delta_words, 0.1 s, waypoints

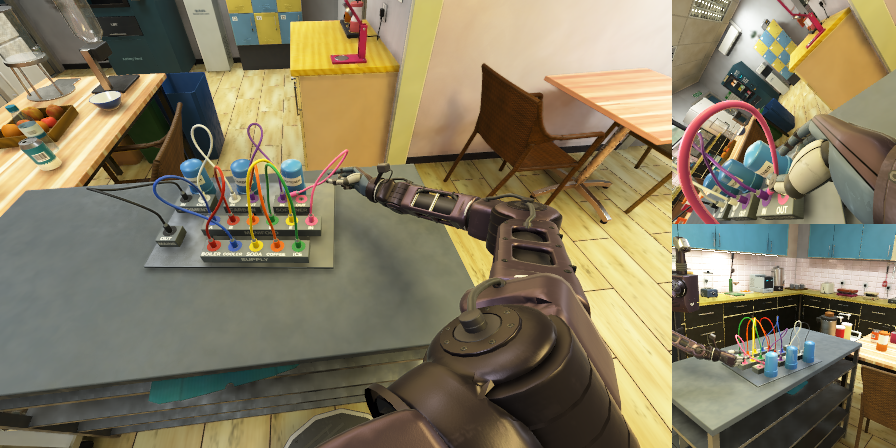R -14 459 568, -100 8 5, 6 20 98, 15, tips 13 20 104, 13 59 105, 5 37 63, -9 34 55, -18 32 50. Base. Head -36 49. Camera 584, 0 75 66, 100 0 0

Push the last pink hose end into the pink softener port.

R left 1 tipaway 0 close 5t500504500i500496500m500500500r500500500l500500500 B500500500 E497499
